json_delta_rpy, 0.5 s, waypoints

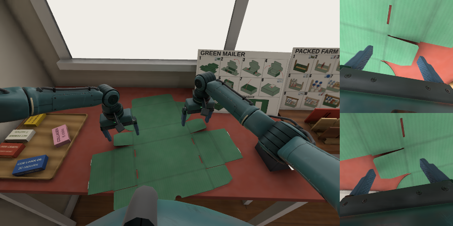R 575 -190 45, -1 6 -100, -11 99 6, 104. L 540 124 44, 0 -5 -100, -11 99 -5, 104. Base. Head -8 44. Camera 110 -11 570, 71 -10 -70, -14 -99 0

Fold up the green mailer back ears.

{"right": {"position": {"x": -0.5, "y": 5.1, "z": -12.1}, "rotation": {"roll": 6.5, "pitch": 0.7, "yaw": 0.1}}, "left": {"position": {"x": 0.6, "y": -6.6, "z": -13.0}, "rotation": {"roll": -6.2, "pitch": -0.6, "yaw": 0.0}}}
